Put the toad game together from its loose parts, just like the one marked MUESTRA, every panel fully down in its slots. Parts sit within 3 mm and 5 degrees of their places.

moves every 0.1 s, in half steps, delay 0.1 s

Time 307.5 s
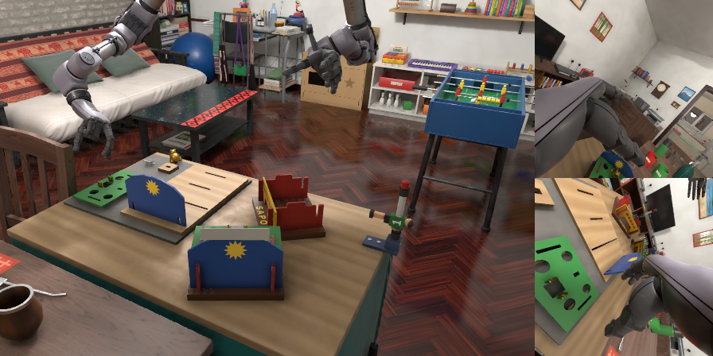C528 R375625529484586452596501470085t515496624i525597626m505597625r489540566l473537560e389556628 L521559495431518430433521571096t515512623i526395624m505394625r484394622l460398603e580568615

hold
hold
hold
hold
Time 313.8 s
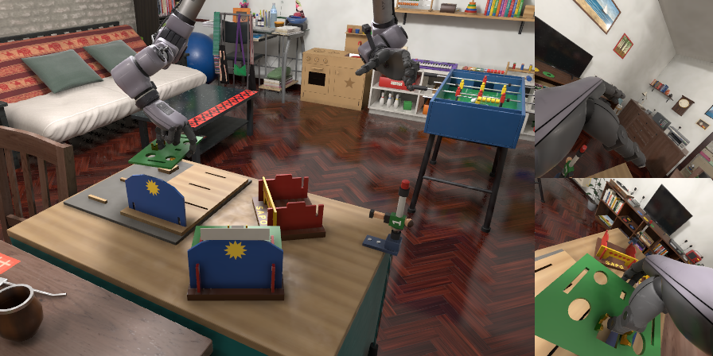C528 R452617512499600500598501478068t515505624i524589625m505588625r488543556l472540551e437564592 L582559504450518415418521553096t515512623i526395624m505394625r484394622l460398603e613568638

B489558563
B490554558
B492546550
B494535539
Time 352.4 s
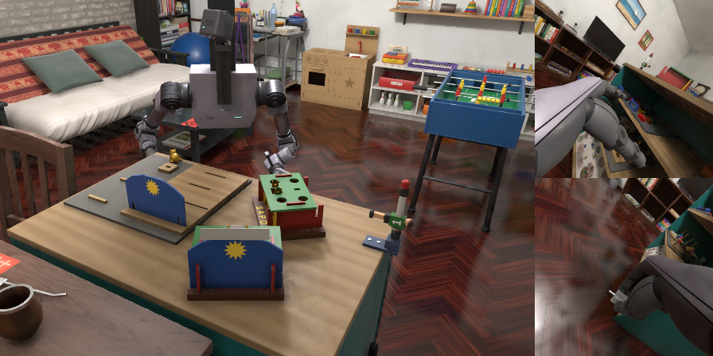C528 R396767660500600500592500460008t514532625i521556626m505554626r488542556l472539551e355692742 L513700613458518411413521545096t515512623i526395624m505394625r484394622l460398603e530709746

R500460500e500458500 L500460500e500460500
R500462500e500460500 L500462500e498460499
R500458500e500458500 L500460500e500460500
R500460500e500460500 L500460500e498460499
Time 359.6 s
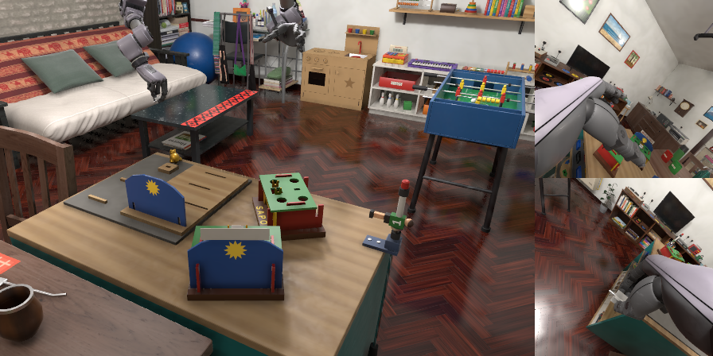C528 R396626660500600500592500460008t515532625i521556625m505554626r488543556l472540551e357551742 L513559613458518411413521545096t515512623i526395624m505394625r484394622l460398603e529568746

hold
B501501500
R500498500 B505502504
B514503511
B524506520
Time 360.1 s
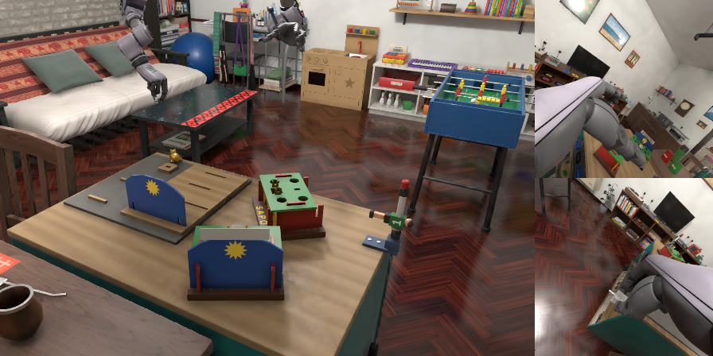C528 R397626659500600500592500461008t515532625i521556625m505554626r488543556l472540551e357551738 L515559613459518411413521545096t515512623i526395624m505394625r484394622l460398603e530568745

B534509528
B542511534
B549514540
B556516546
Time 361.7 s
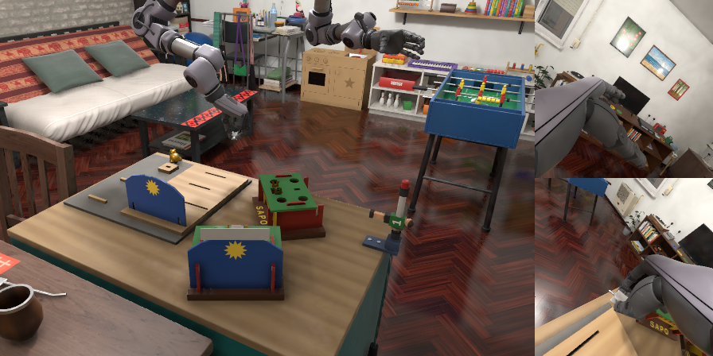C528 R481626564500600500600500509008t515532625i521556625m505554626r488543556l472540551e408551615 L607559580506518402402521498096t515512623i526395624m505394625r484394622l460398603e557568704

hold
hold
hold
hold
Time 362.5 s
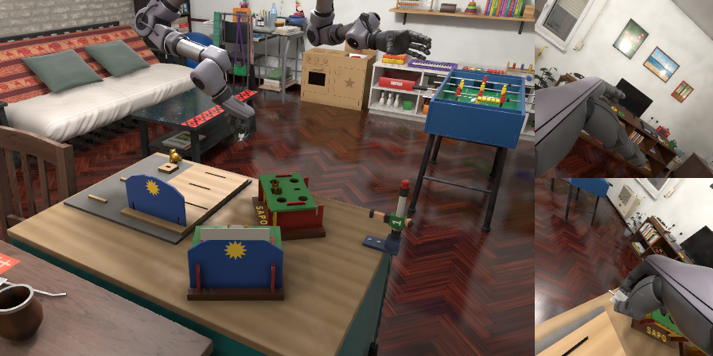C528 R483626562500600500599500511008t515532625i521556625m505554626r488543556l472540551e409552612 L609559580507518402402521497096t515512623i526395624m505394625r484394622l460398603e557568703

R528498442498496499500
R531498429499494497500
R535498420499492497500
R538498412498492499500
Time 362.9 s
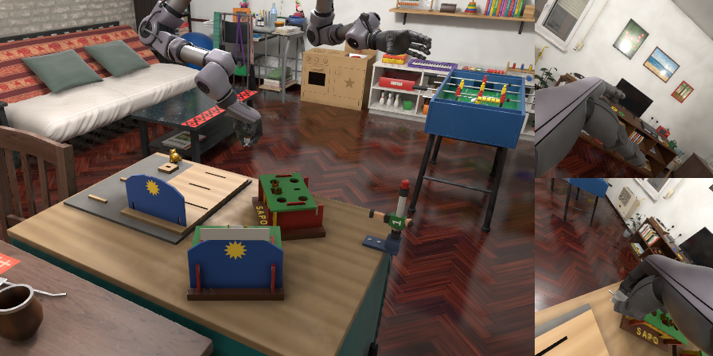C528 R489626551501600500599499514008t515532625i521556625m505554626r488543556l472540551e414557604 L609559580507518402402521497096t515512623i526395624m505394625r484394622l460398603e557568703

R543498413498492499500
R543498413499492497500
R539498411498492496500
R539500411498492496500
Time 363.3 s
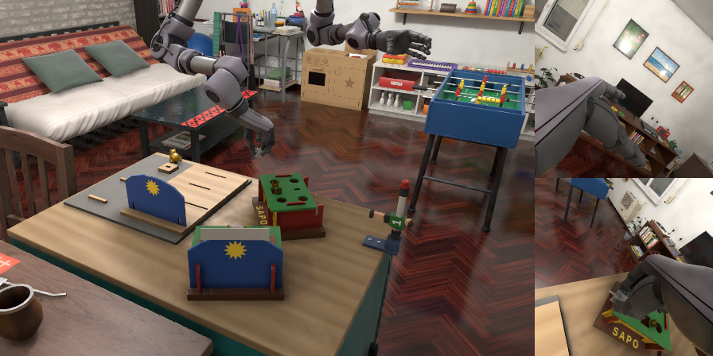C528 R499626529503600499598497521008t515532625i521556625m505554626r488543556l472540551e431567584 L609559580508518402402521496096t515512623i526395624m505394625r484394622l460398603e557568703

R538508417498492499500
R538514419498492499500
R531522434
R521528451498498499500
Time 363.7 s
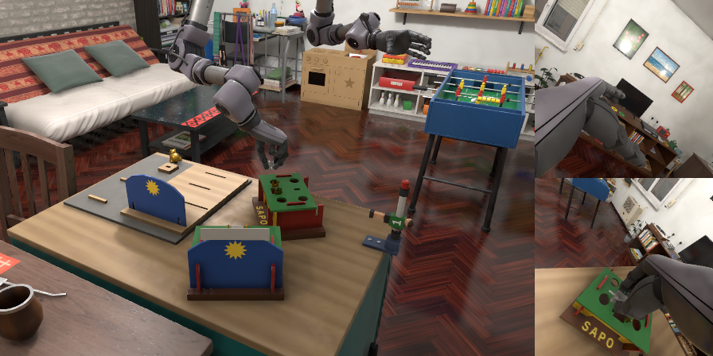C528 R508628510505600499596496527008t515532625i521556625m505554626r488543556l472540551e447570571 L609559580508518402402521496096t515512623i526395624m505394625r484394622l460398603e557568703

R511530476
R503528492
R501518498
R500506500
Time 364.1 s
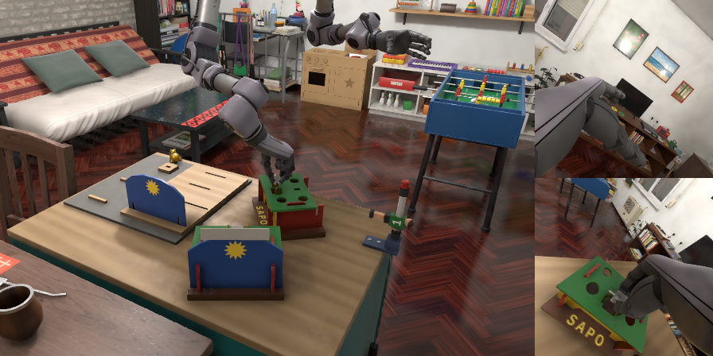C528 R510634506505600499596495527008t515532625i521556625m505554626r488543556l472540551e453570568 L609559580507518402402521497096t515512623i526395624m505394625r484394622l460398603e557568703

hold
hold
hold
hold
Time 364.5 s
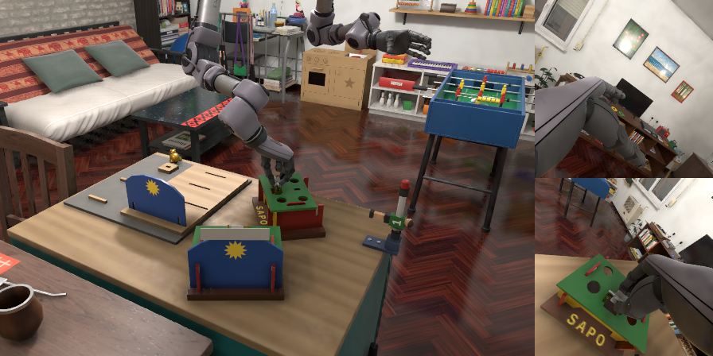C528 R510635506505600498596495527008t515532625i521556625m505554626r488543556l472540551e453570568 L609559580507518402402521497096t515512623i526395624m505394625r484394622l460398603e557568703

hold
R497500501
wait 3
R501510498500498500500
R501520498
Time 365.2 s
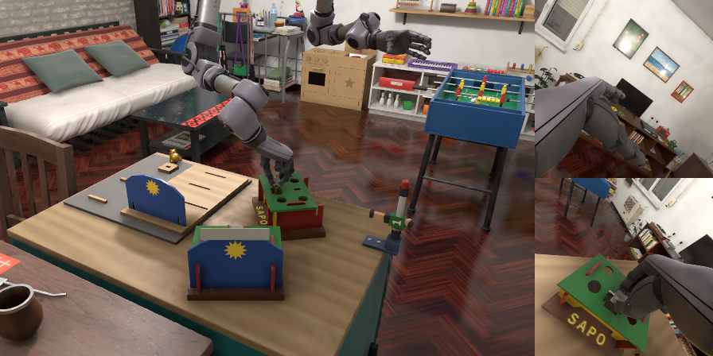C528 R510635506505600498596495527008t515532625i521556625m505554626r488543556l472540551e452570568 L609559580507518402402521497096t515512623i526395624m505394625r484394622l460398603e557568703

R501522498499498502500
R501518498t500509498i500496499
R501510498t500503499i500498499m500498499
Rt500499500i500501500m500501500
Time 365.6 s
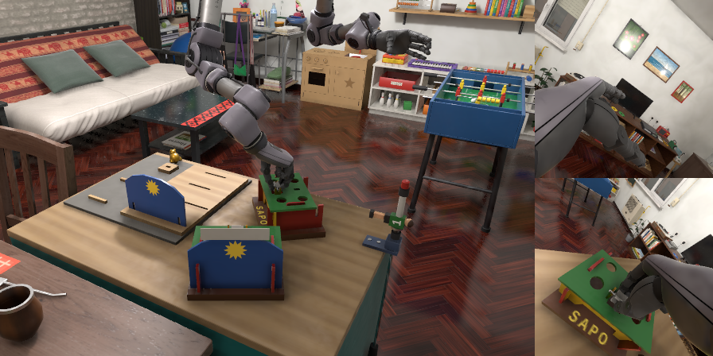C528 R510639505505600498596496529009t514532625i521556625m505554626r488543556l472540551e455570567 L609559580507518402402521497096t515512623i526395624m505394625r484394622l460398603e557568703

hold
Rt500499500i500501500m500501500
Rt500498500i500501500m500501500
Rt500496500i500503500m500503500
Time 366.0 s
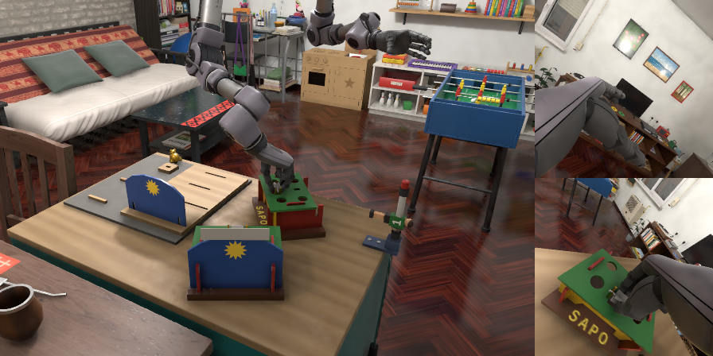C528 R510639505505600498596496529011t514531625i521558625m505556626r488543556l472540551e455570567 L609559580507518402402521497096t515512623i526395624m505394625r484394622l460398603e557568703

Rt500493500i501507500m500509500r500499503l500499502
Rt501490499i501509500m500512500r500497506l500499504
Rt501491499i501508500r500497506l500499504
Rt501493499r500498506l500499505
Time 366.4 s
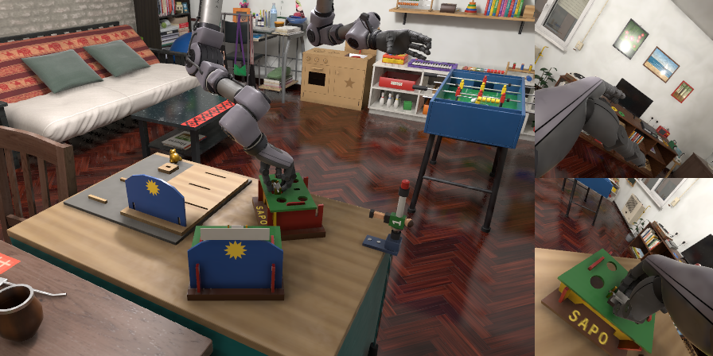C528 R510639505504600498596496529027t515524625i522566625m505565626r488541560l472539554e455570567 L609559580507518402402521497096t515512623i526395624m505394625r484394622l460398603e557568703

Rt500501500r500500505l500499504
Rt500504500l500499504
Rt500505500m500500499l500499502
R500498500r500500501
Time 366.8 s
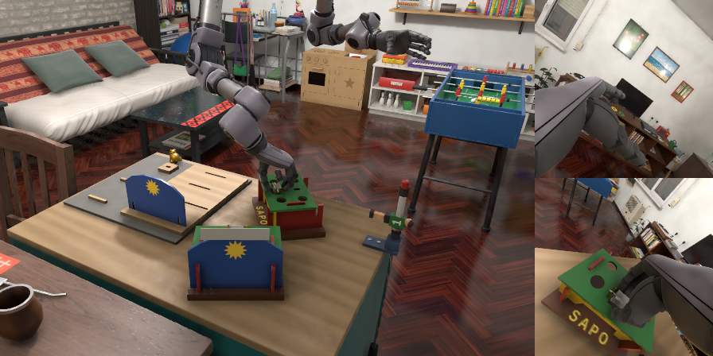C528 R510639505505600498596496529031t515523624i522569625m505568626r489540565l473538559e455570567 L609559580507518402402521497096t515512623i526395624m505394625r484394622l460398603e557568703

hold
hold
hold
R500490500
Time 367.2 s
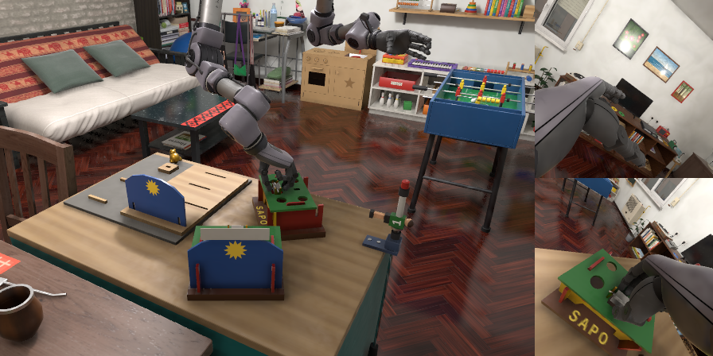C528 R510639505505600498596496529029t515525624i522569625m505568625r489540566l473538559e455570567 L609559580507518402402521497096t515512623i526395624m505394625r484394622l460398603e557568703

R500476500t500498500i500502500m500503500
R500466500t500494500i501506500m500506500
R500458500t500491500i501509500m500509500
R500460500502500501500t500490500i501510500m500510500
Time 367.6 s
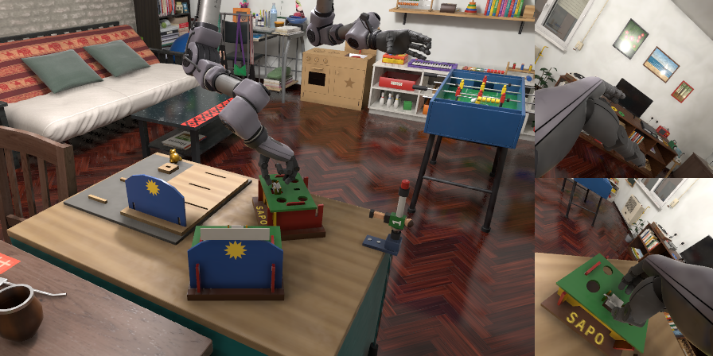C528 R510632505505600497596496529040t515520624i523574625m505574625r489540566l473538559e452570568 L609559580507518402402521497096t515512623i526395624m505394625r484394622l460398603e557568703

R500466500
R500478500m500504500
hold
Ri500501500
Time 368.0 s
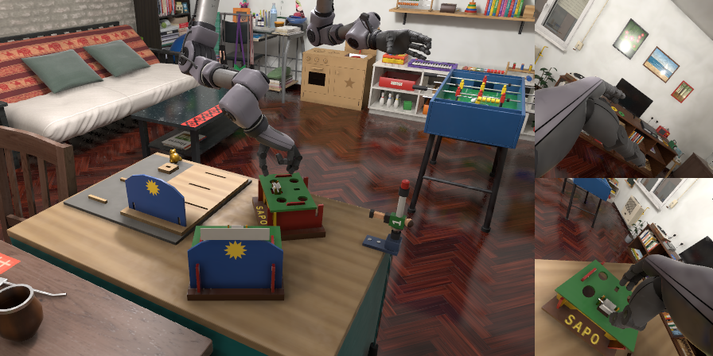C528 R510627505504600498596497529053t515513624i524581625m505581625r489540566l473538559e450569568 L609559580507518402402521497096t515512623i526395624m505394625r484394622l460398603e557568703

hold
B499500499
B497502494
B494505484
B490510473
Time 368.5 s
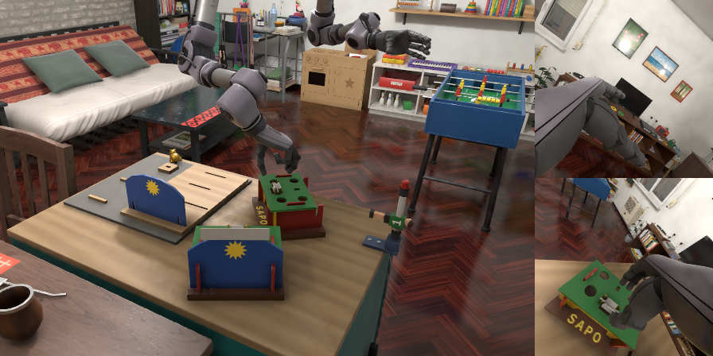C528 R507627507504600498596497527054t515513624i524581625m505581625r489540566l473538559e449569570 L607559579505518402402521499096t515512623i526395624m505394625r484394622l460398603e558568703

B486514462
B482517451
B480520443
B477523437
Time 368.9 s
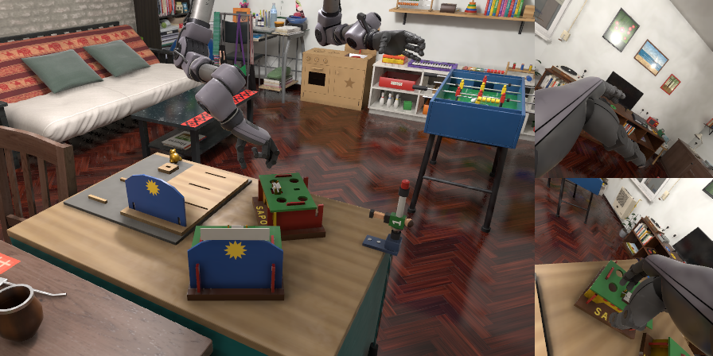C528 R489627519504600497599497512054t515513624i524581625m505581625r489540566l473538559e441569590 L599559575491518402403521513096t515512623i526395624m505394625r484394622l460398603e569568706

B475525432
B474527426
B474528424
B473529423
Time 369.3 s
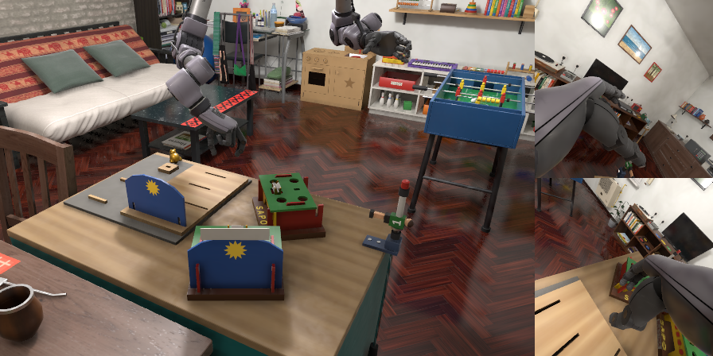C528 R467627541503600497599496490054t515513624i524581625m505581625r489540566l473538559e435569621 L587559573470518406408521533096t515512623i526395624m505394625r484394622l460398603e585568706

B473528423
B475526428
B476524433
B478522440
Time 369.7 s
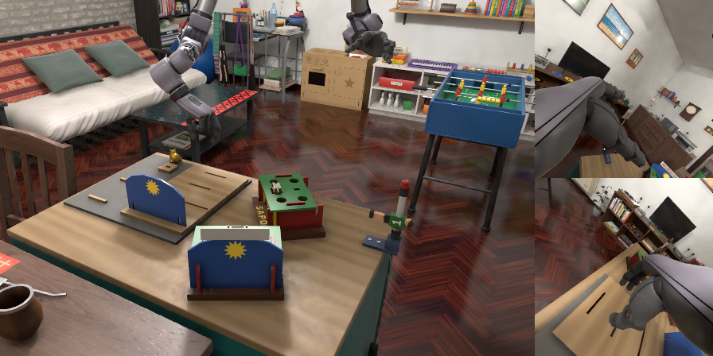C528 R450627569503600496595496468054t515513624i524581625m505581625r489540566l473538559e437569654 L573559573450518415418521553096t515512623i526395624m505394625r484394622l460398603e601568703

B481519446
B484516455
B487513464
B492508477
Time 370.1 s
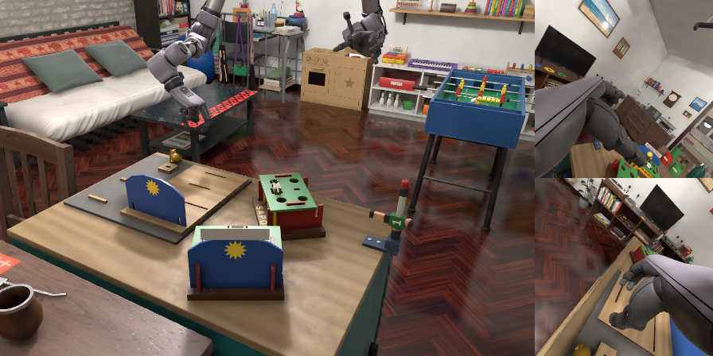C528 R442627588502600496589496455054t515513624i524581625m505581625r489540566l473538559e441569674 L565559574438518424427521565096t515512623i526395624m505394625r484394622l460398603e612568700

B496504488
hold
hold
hold
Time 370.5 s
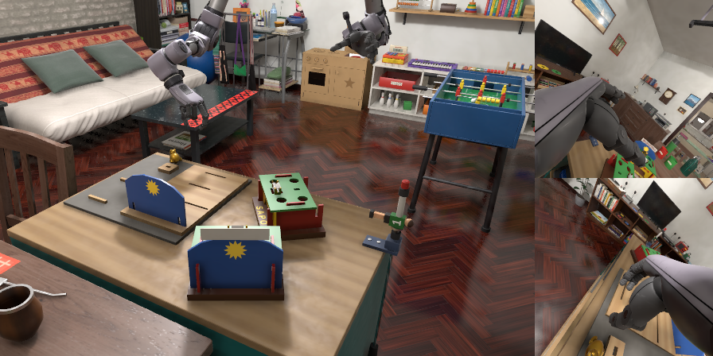C528 R441627591502600496588497453054t515513624i524581625m505581625r489540566l473538559e442569677 L564559575436518425428521566096t515512623i526395624m505394625r484394622l460398603e613568699

hold
hold
R492508502498504503500
R482516502494510505500
R476520503490514510500
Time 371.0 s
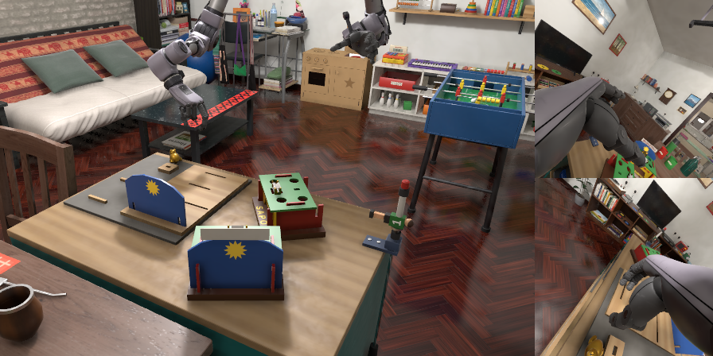C528 R440628591500600494587497451054t515513624i524581625m505581625r489540566l473538559e442569679 L564559574436518425428521566096t515512623i526395624m505394625r484394622l460398603e614568699

R473522504488518514500
R474524502485520514500
R473528504484522516500
R475528505483524518500
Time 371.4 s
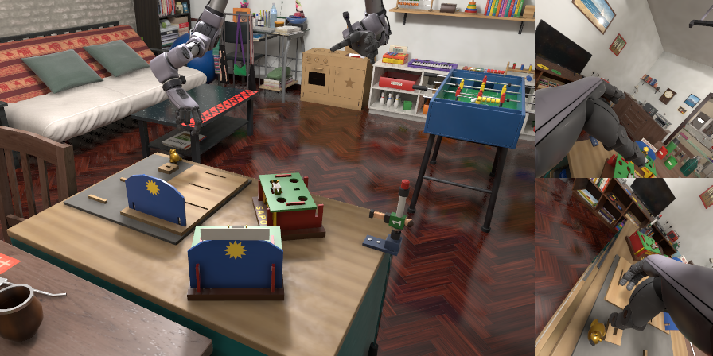C528 R434633591489598486580500440054t515513624i524581625m505581625r489540566l473538559e443570686 L564559575436518425428521566096t515512623i526395624m505394625r484394622l460398603e614568699

R475528505483524518500
R476528503483522518500
R477528501484522516500
R481528504487520515500
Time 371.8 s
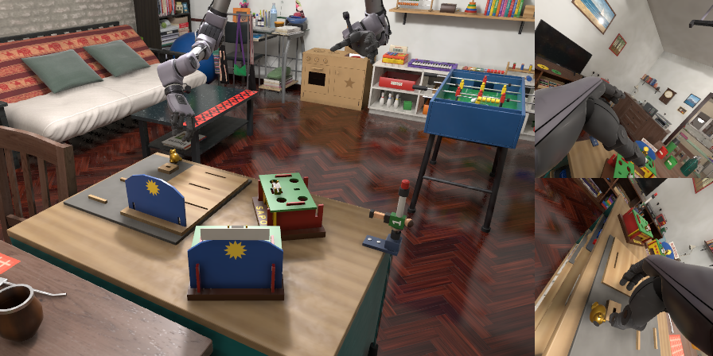C528 R428639591475594478569501428054t515513624i524581625m505581625r489540566l473538559e447571691 L564559575436518425428521566096t515512623i526395624m505394625r484394622l460398603e614568699

R482528502488518514500
R486530503490512510500
R490526500493508507500
R496514499
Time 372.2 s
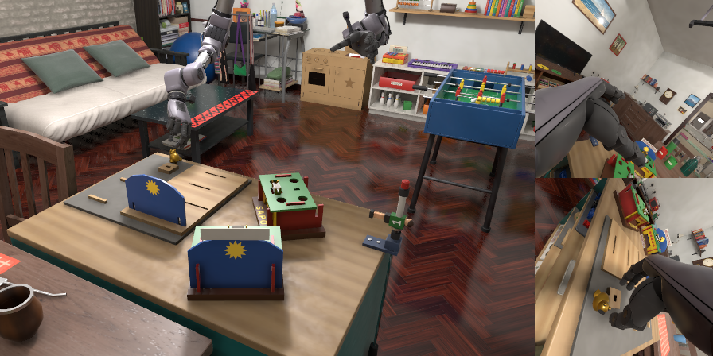C528 R423645592464589474559500419054t515513624i524581625m505581625r489540566l473538559e452573693 L564559575436518425428521566096t515512623i526395624m505394625r484394622l460398603e613568699

R500504500
hold
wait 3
R499500497
hold
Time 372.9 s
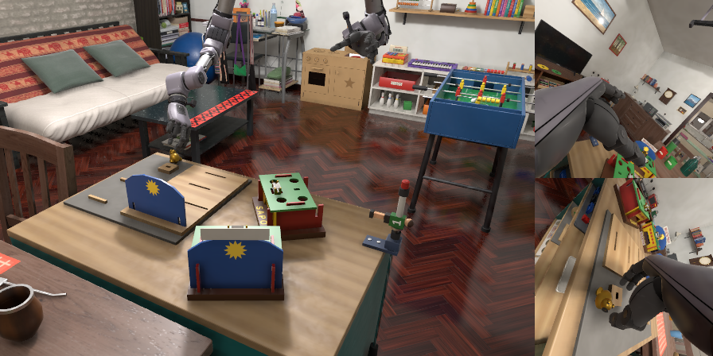C528 R423647592462589473558500418054t515513624i524581625m505581625r489540566l473538559e453573693 L564559575436518425428521566096t515512623i526395624m505394625r484394622l460398603e613568699

hold
hold
R500516500
R500532500
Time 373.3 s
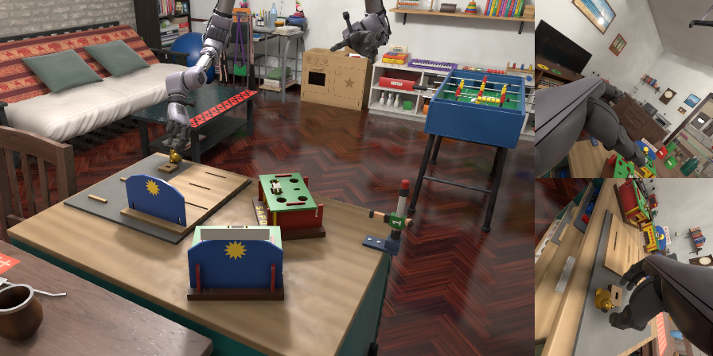C528 R423647591462589473558500418054t515513624i524581625m505581625r489540566l473538559e453573692 L564559575436518425428521566096t515512623i526395624m505394625r484394622l460398603e613568699

R501540498500502500500
R501540498
R500532500
R499522502
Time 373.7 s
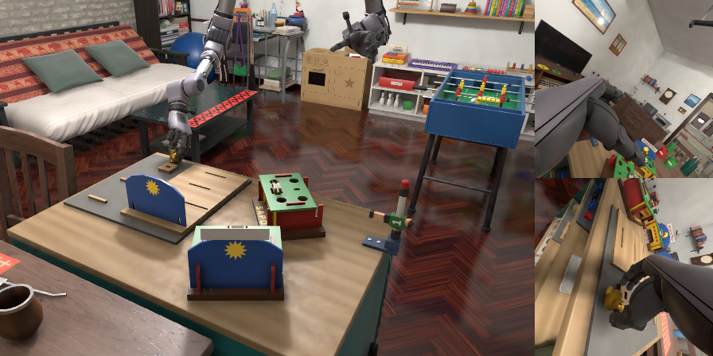C528 R423655591462589474557500418054t515513624i524581625m505581625r489540566l473538559e454574688 L564559574436518425428521566096t515512623i526395624m505394625r484394622l460398603e613568699

R499512502
hold
hold
R500500500t500502500i500498500m500499500
